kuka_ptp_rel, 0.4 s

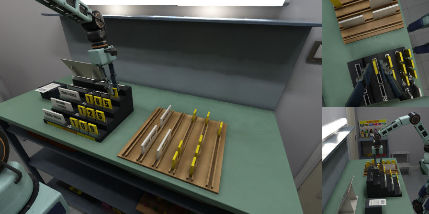R joints -31 31 -25 90 3 64 99, 541 76 173, -1 -17 -99, -100 1 1, 30. Torso joints 372. Base. Camera -7 -391 505, 78 32 -53, 39 -92 1

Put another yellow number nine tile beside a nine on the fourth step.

PTP_REL {A1 0.93, A2 -2.80, A3 -0.01, A4 -3.52, A5 -1.59, A6 5.39, A7 -3.95}
